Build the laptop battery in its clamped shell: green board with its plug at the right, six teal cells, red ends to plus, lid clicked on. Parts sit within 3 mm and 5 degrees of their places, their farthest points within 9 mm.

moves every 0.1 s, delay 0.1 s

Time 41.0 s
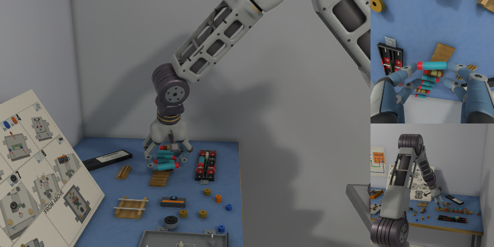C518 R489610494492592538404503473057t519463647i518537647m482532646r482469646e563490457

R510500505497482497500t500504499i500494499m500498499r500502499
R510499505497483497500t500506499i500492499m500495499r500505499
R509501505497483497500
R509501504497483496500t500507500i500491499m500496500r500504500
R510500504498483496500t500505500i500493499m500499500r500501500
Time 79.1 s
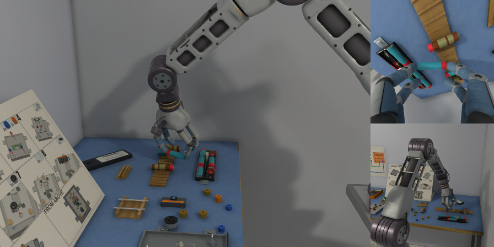C518 R496610513515594531414497551057t518463647i518537647m482532646r482468646e560495469

R515501494496518505500t500507499i500490499m500493499r500507499
R516501494496518505500t500508499i500489498m500493499r500507499
R516500493497517505500t500509499i500488498m500494499r500506499
R515500493497517506500t500507499i500491499m500499500r500501500
R515500493498518506500t500505500i500493500m500503501r500497501
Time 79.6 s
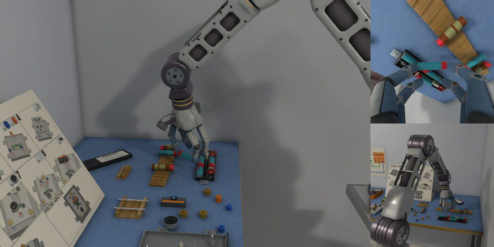C518 R506611509514597519438494579056t518464646i518536647m482526645r482474645e566491470

R516501493498518505500i500494499m500505501r500495501
R515501492498517505500t500504500i500495500
R515501492499517506500t500503499i500495499m500504500r500496500
R515500492500517506500i500496499
R515501492500517506500
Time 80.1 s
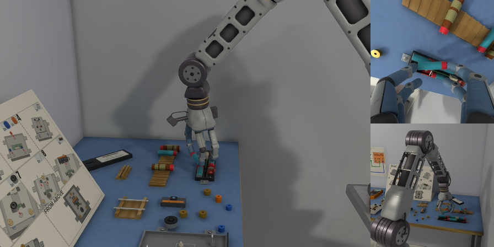C518 R514611504508599512469491595057t518464647i518537647m482530646r482470646e573485469

R515502492500517506500t500503500
R515502492500517506500t500504500i500493499m500499500r500501500
R512502493501515505500t500506500i500492499m500497500r500503500
R510504494501513504500t500506499i500491499m500496500r500504500
R507505496501509503500t500505499i500493499m500498500r500502500
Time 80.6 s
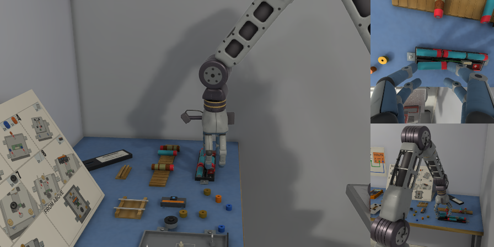C518 R521612500501599511498489599057t518464647i518537646m482532646r482468646e580481467

R505505497501506502500t500504499i500494500m500501500r500499500
R502504498500503501500r500498500
Rt500503500i500495500m500503501r500497501
Ri500496500
Rr500498500
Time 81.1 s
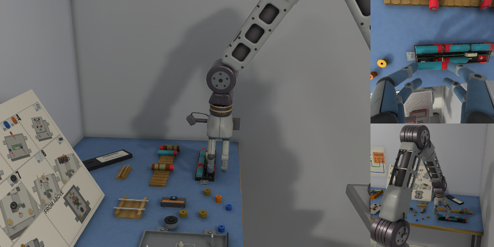C518 R524614499498599512511488599057t518464647i518537647m482531646r482468647e581480466

Rt500503500m500501500
Rm500501500
Rr500499500
Rt500502499i500496499
Rm500501500
hold
R500501500t500505499i500493499m500497499r500503499
R500504499t500507499i500491499m500494499r500506499
R500507498t500508499i500490499m500494499r500506499
R500508499t500506500i500491499m500497500r500503500
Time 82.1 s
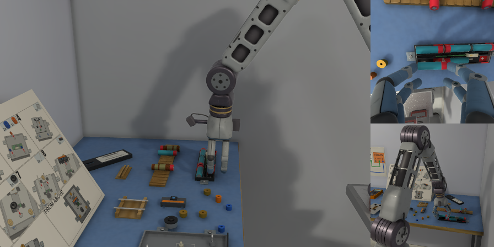C518 R524616498498599512511488599056t518464646i518536647m482530646r482470646e581480467

R500507500t500505499i500493499m500501500r500499500
R500505499t500504499i500494499m500503500r500497500
Rt500503500i500495500r500496501
R499501499t500503500m500503501
Ri500496500r500498501
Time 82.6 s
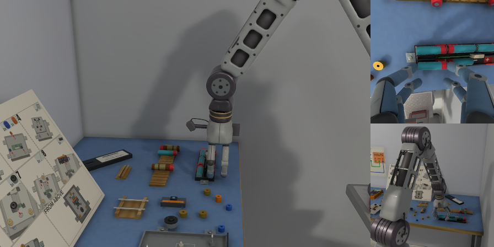C518 R524618498498599512511488599057t518464647i518537647m482530646r482470646e579482467

R500500500m500502500r500498500
Rt500503500
Rt500502500i500497500m500501500
R500500499t500501500i500499500r500501500
Rt500499500i500501500r500501500
Rr500500501
Rt500499500i500501500m500501500r500499500
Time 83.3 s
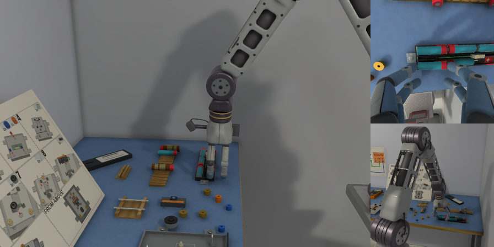C518 R524618498498599512511488599059t518463647i518538647m482533647r482468646e578482467

Rt500499500i500501500r500498500
Rt500497500i500503500m500506500r500494500
Rt500494500i500506500m500509500r500491500
R500498500t500495500r500492500
R500493500i500502500
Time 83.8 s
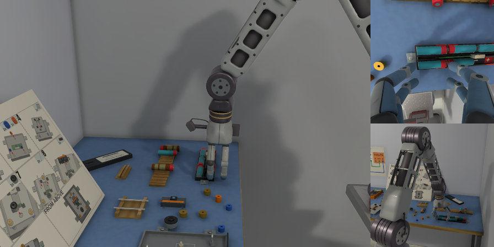C518 R524618498498599512511488599065t518460647i518541647m482538647r482462647e578482467

R500489501i500500499
R500490507
R501494515
R502499523
R503501526
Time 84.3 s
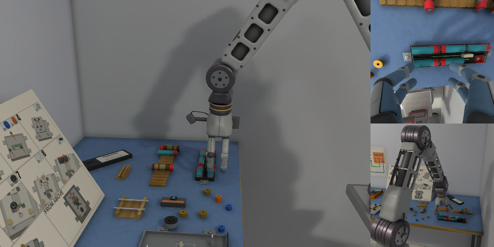C518 R524614501498599512511488599070t518457647i518543646m482542646r482458647e581480468

R502503519
R501505509
R500509503
R500511501
R501513500t500501500
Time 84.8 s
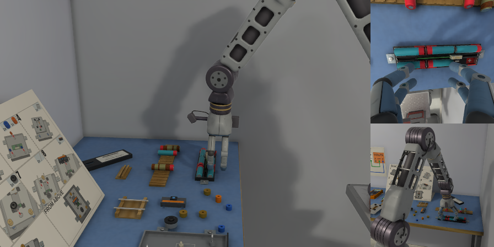C518 R525616509498599512511488599070t518457647i518543646m482542646r482458647e580482472

R501517500
R502517501t501500501
hold
R502515501
Rt501499503
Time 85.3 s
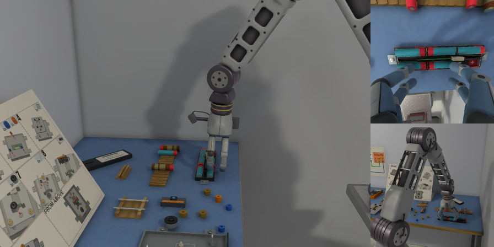C518 R524617509495599509511492599069t518458645i518543646m482542646r482458647e580483474

R502513501
R502504500
R502495500
R500489501505498496500t500499502
R496486503503494497500t500499500
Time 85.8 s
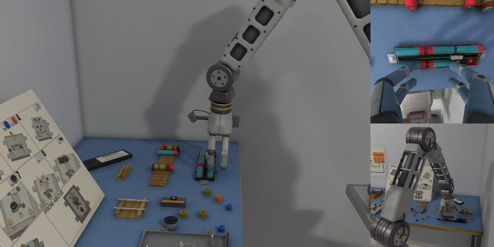C518 R525616509497599510511490599070t519457648i518543646m482542646r482458647e580482473

R492489507501490496500t499500499
R488494510500486495500
R486497511499483494500
R486498512499482494500
R485499512500482494500
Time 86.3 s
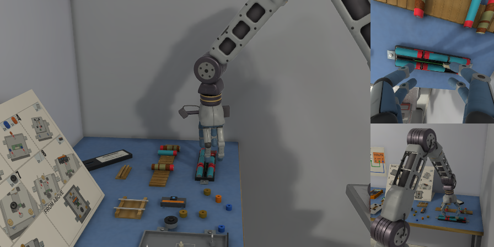C518 R519611514503599511485490598070t518457647i518543646m482542646r482458647e578483473

R485499512501482494500
R485499511501482494500
R485499511501482494500
R484500511502482494500
R484499511502482494500
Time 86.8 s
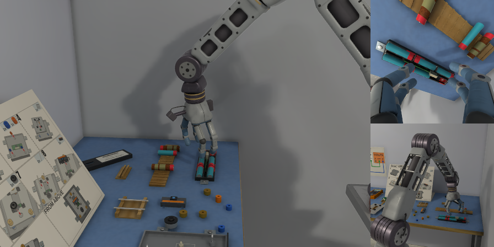C518 R511611520511598514452493587070t518457647i518543646m482542646r482458647e571489477

R485500511503482494500
R485500511503483495500
R484499510503483495500
R484499509504482495500
R484500509505482495500
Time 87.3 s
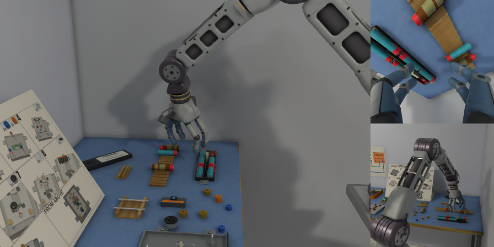C518 R503610527515596524425495566070t518457647i518543646m482542646r482458647e564495478

R484500510505482495500
R485500510504482496500
R485499509505482497500
R484500509506482497500
R485501508505482497500
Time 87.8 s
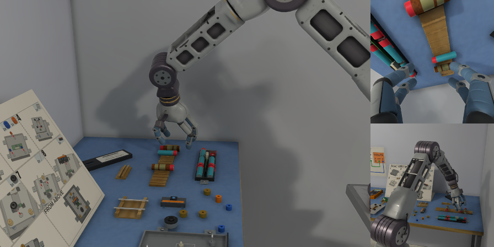C518 R495610532513593536408498540070t518457647i518543646m482542646r482458647e559499477

R487502507505484497500
R489503506505487498500
R492505504503491499500
R495505503502494500500
hold
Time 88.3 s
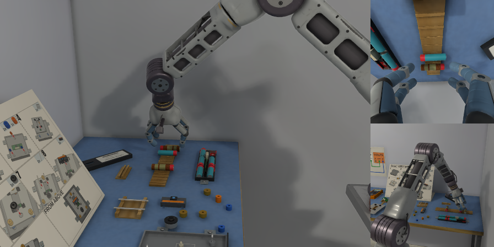C518 R488612536506589546401500513070t518457647i518543646m482542646r482458647e556502476

R499501500
R500501500500500500500
hold
hold
hold
R500503500
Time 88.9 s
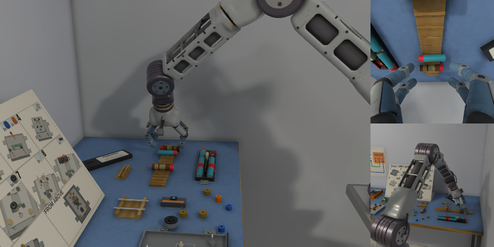C518 R488612536505588547401500511070t518457647i518543646m482542646r482458647e555502476

R500507499
R500510499500499500500
R500510499
R500508500
R500505500
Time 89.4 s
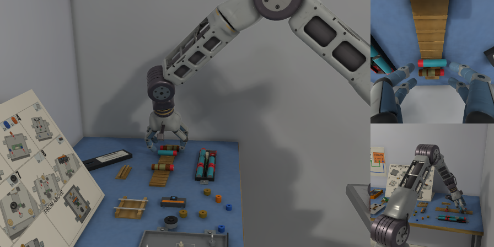C518 R488616536505588547401500510070t518457647i518543646m482542646r482458647e554504477

hold
R500501500
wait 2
R500500500t500501500i500498500m500498500r500502500
R500501500t500505500i500495500m500495500r500505500
Ri500495500
Rt500505500i500495500m500495500r500505500
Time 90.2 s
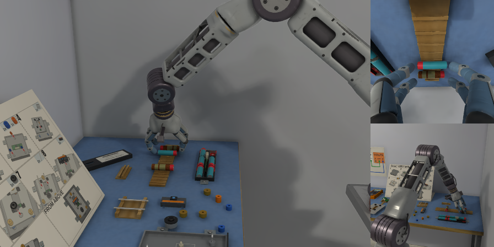C518 R488618536505588547401500510067t518458647i518541646m482541646r482459647e554504477

Rt500501500i500499500m500499500r500501500
R500499500t500507499i500490499m500490499r500510499
R500495500t500516496i500477495m500477495r500523495
R500489500t500524493i500466490m500467490r500533490
R503484500500496500500t500518496i500474494m500482495r500518495
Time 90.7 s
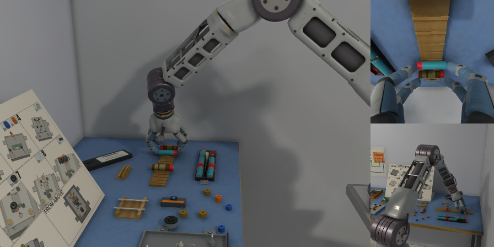C518 R488617536505588547401500510055t518464646i518535646m482528645r482472645e554504477

R506483500499492500500t500512498i500481496m500501501r500499501
R510487500499487501500t500508499i500487498m500514505r500486505
R512493500498484501500t500506500i500491499m500516505r500484505
R513496501498483501500t500504499i500493499m500513503r500487503
R513499501498482501500t500503500i500495500m500510502r500490502
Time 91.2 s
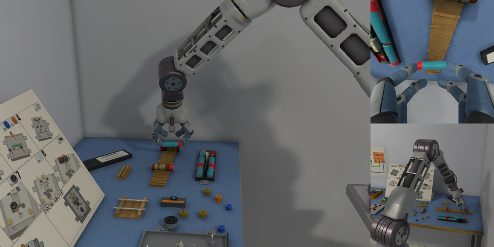C518 R491610535497589546400499495055t518464646i518535646m482519643r482481644e562496476

R513500500498482502500t500502500i500497500m500507501r500493501
R513500500498482501500i500498500m500505501r500495501
R513500500498482501500t500502499m500504500r500496500
R513500500497482501500t500501500i500499500m500503500r500497500
R513500499497482500500t500502500i500497500m500501500r500499500
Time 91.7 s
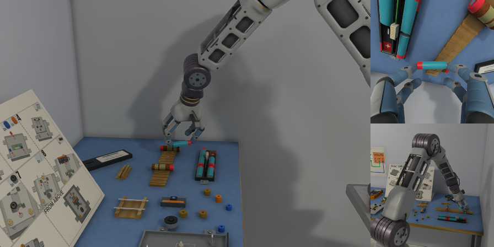C518 R498610535479590538409496459057t518463647i518536647m482532646r482468646e572489478

R513500499498482500500t500506499i500492499m500495499r500505499
R513501499498483500500t500510498i500487497m500490498r500510498
R512500500498483500500
R512500499498482500500i500488498
R513500499498481500500t500507499i500491499m500501501r500499501
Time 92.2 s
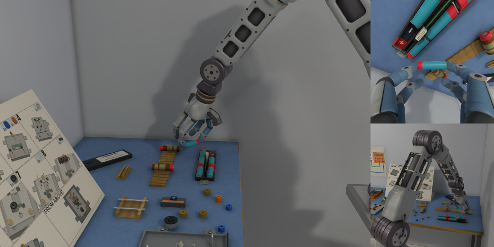C518 R505610534468591525427493432055t518464646i518536646m482526645r482474645e579485480

R512500499498481499500t500505499i500493499m500504501r500496501
R512499499497482499500t500504500i500494500m500505502r500495502
R512500498497482499500i500495500m500505501r500495501
R512500498498481500500t500503500i500496500
R512501499498481500500m500503500r500497500
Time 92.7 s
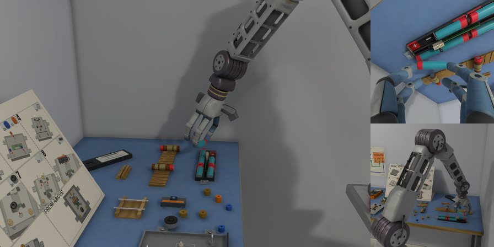C518 R512610533463593510453491412057t518464647i518536647m482529646r482471646e584484484

R513501499498482499500
R512503499499484499500t500502500i500496499m500502500r500498500
R510503499499486499500
R507504499499490499500
R505505500500494499500t500504499i500495499m500499500r500501500
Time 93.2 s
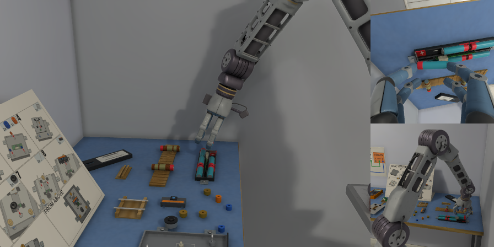C518 R518611532464593495483488402057t518463647i518536647m482532646r482468646e587485488

R502504500500497500500t500506499i500493499m500497499r500503499
hold
Rm500498500r500502500
Rt500504500i500495500m500500501r500500501
Rt500503500m500501501r500499501
Ri500496500m500502501r500498501
Rm500502500r500498500
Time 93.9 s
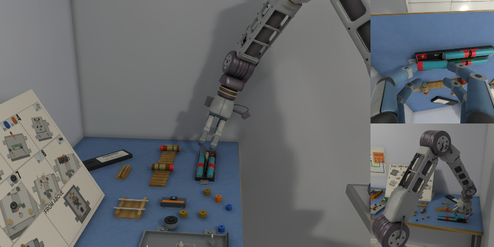C518 R519613532464593493488488401057t518464647i518537647m482530646r482470646e586485490

hold
Rt500502500
Ri500496500m500501500r500499500
R501501500i500497500
R501504500
R501508500
R501510500500500499500
R500508501
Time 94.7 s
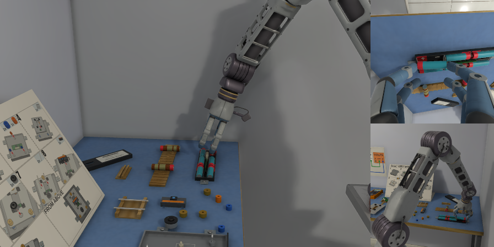C518 R520615532465593493488488401057t518463647i518537647m482532646r482467647e586486490

R500505501
R500502501
R500501501
hold
hold
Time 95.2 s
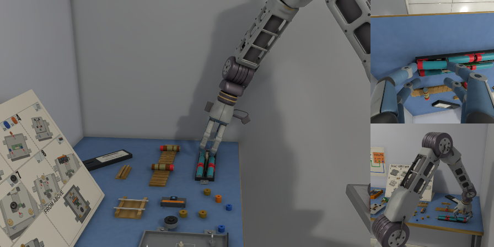C518 R520617533465593493488488401058t518463647i518537647m482532646r482467647e585487492

hold
R500501501t500501500i500499500
Rt500499500i500501500
Rm500501500r500499500
Rt500499500i500501500m500502500r500498500
Rt500498500
R500500500t500497500i500503500m500504500r500496500
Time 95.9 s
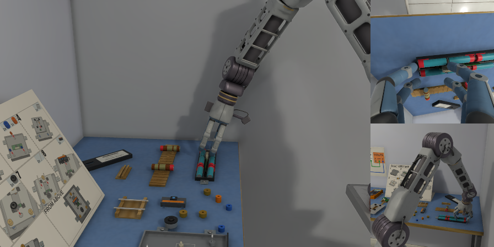C518 R520617533465593493488488401060t518463647i518538647m482533646r482467646e585488492

R500498500t500494500i500508500m500508500r500492500
R500493500t500496500m500508500r500492500
R500489499i500503500
R499489493t500500499i500499500
R498493485i500498500
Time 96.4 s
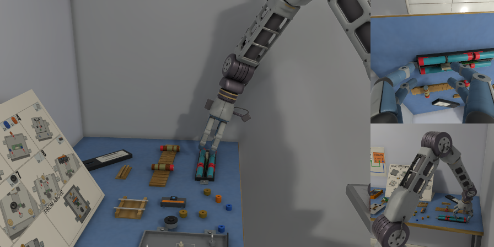C518 R520615533465593493488488401072t518457647i518545647m482541646r482459647e586486491

R497497477
R498501474
R498503482
R499505492
R499508497
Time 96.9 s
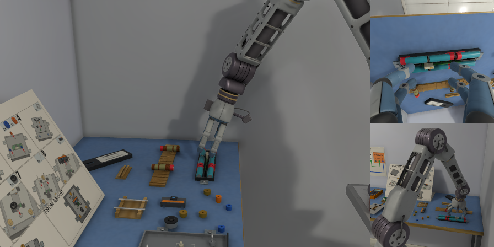C518 R518613522465593493488488401070t518458646i518543647m482542646r482458646e586483485

R499511499
R498513499
R498516498
R498516498t501497502
R498515497496499501500t501496503
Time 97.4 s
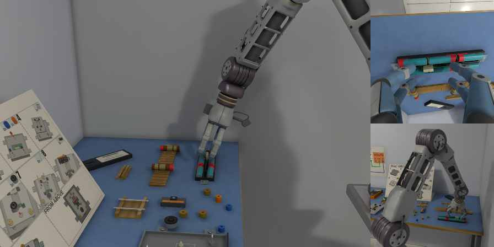C518 R518616522466594496488491401067t518460644i518543647m482542646r482458646e585484485

R498514497t501495504
Rt501494504
R499513497i500498500
R500505498
R500496498t501494503i500499500
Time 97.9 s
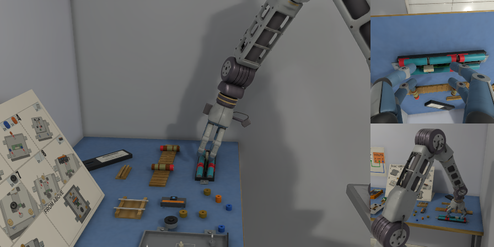C518 R518615522466594498488493401067t518460646i518543647m482542646r482458646e585484484

R492491501495496501500
R482488503498493499500t500499500
R470492503500490497500t500503499
R458496504501486496500t500503498
R451500505502483495500
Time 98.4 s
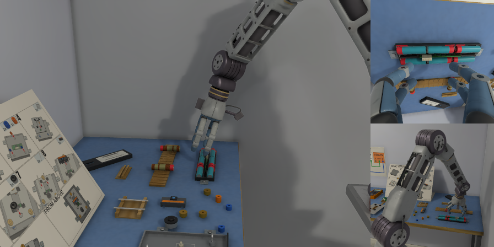C518 R511611522469595491497490401070t519456648i518542647m482542646r482458646e582486485

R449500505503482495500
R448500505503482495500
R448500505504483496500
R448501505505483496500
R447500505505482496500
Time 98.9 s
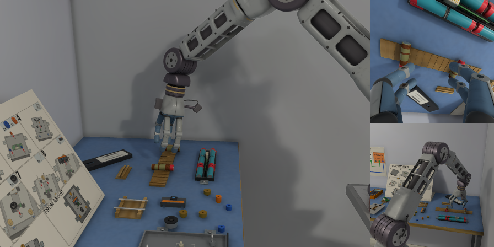C518 R484611526482598488529494404069t519457647i518542647m482542646r482458646e563501489

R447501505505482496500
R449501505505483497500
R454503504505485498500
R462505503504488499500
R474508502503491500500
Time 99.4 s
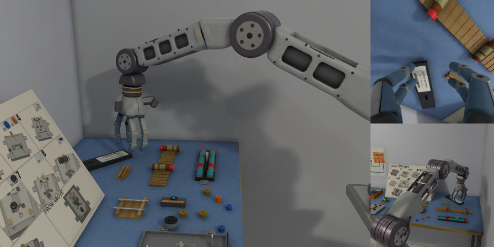C518 R457612528494600493557498418069t519457647i518542647m482542646r482458646e543529490

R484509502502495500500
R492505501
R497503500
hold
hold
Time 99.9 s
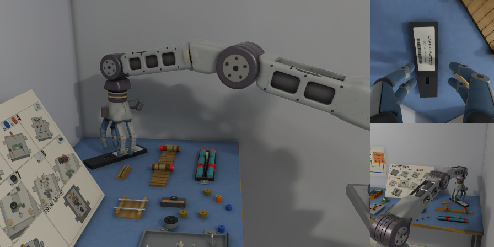C518 R449616529495600496564500423069t519457647i518542647m482542646r482458646e536545490

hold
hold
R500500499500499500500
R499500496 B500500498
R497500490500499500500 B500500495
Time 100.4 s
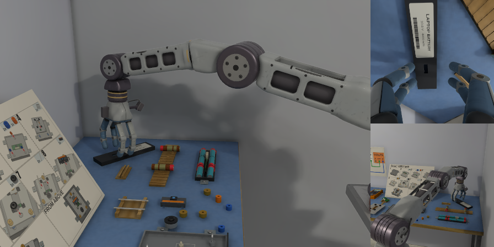C518 R449616529495600496565500424069t519457647i518542647m482542646r482458646e536545490

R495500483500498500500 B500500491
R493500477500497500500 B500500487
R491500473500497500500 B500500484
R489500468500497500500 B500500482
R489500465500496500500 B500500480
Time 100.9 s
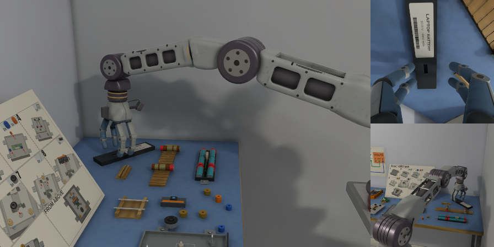C518 R449616529495600496565500424069t519457647i518542647m482542646r482458646e537542491

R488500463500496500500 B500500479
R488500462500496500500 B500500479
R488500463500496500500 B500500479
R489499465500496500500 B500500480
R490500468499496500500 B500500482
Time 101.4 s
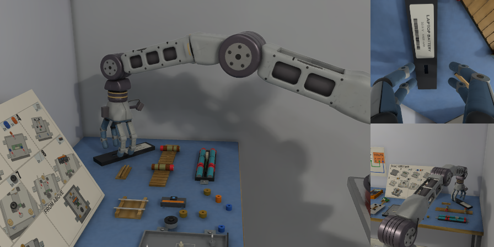C518 R449616530495600496565500424069t519457647i518542647m482542646r482458646e538539494

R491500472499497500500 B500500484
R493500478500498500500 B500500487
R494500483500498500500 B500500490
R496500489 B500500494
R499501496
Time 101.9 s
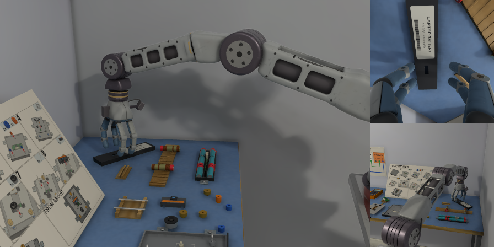C518 R449616530495600495565500424069t519457647i518542647m482542646r482458646e538538497

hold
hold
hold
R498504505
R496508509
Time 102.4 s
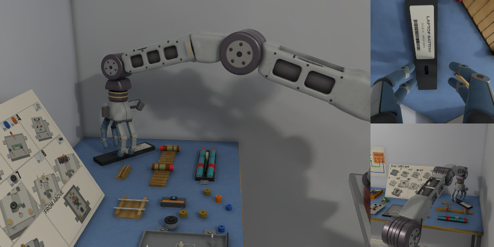C518 R449616530495600495564500424069t519457647i518542647m482542646r482458646e538538497

R496512508
R497511505
R499510502
R500506501
hold
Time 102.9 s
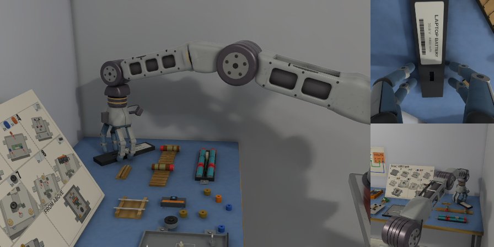C518 R448621533495600495564499424069t519457647i518542647m482542646r482458646e537545499

R500501500
hold
hold
R500501500t500504500i500497500m500496500r500504500
Rt500507500i500493500m500493500r500507500
Rt500510500i500490500m500490500r500510500
